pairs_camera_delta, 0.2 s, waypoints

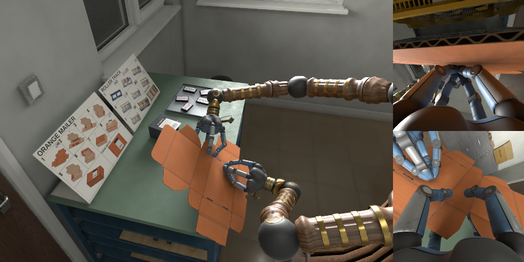R 49 97 1198, -15 93 -34, -98 -18 -6, 46, tips 0 -33 179, 32 0 178, -1 33 179, -33 0 178. L 138 169 1197, -88 -29 38, -35 93 -9, 0, tips 0 6 178, 9 -3 179, -1 -11 180, -10 -2 180. Base. Camera 1783, -2 -74 -67

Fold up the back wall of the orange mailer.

R: position x=+6 y=+0 z=-2 rotation rx=+3.8 ry=-7.5 rz=+4.3 grip=-1 thumb thumb_x=+0 thumb_y=+0 thumb_z=+0 index index_x=+1 index_y=+0 index_z=+0 middle middle_x=+1 middle_y=+0 middle_z=+0 ring ring_x=+0 ring_y=+0 ring_z=+0 | L: position x=-8 y=+4 z=+5 rotation rx=-2.6 ry=+5.5 rz=-6.0 thumb thumb_x=+0 thumb_y=-28 thumb_z=-21 index index_x=-41 index_y=+3 index_z=-34 middle middle_x=+2 middle_y=+43 middle_z=-35 ring ring_x=+43 ring_y=+1 ring_z=-35 | base forward=+0 left=+0 turn_left=+0.0
